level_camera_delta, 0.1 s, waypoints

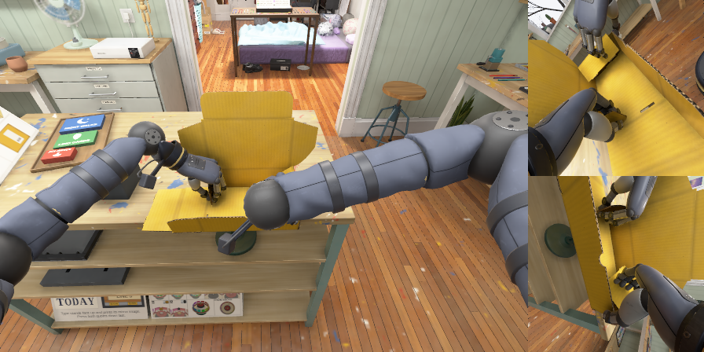R 50 442 380, 52 82 25, -45 2 89, 59, tips 15 14 125, 21 87 126, 4 88 125, -13 88 122, -27 90 109. L -143 488 464, 2 99 12, -100 2 -3, 0, tips 16 -42 122, 21 -53 125, 4 -52 123, -12 -50 121, -24 -49 108. Base. Head -1 42. Camera 506, 0 66 75, 100 0 0

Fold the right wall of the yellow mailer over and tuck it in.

R501505507499498495485t500507499i500492499m500493499r500491500l500491500 L497526499497499502500t505463476i497524488m501510495r501503499l497500500 B500500501 E504500
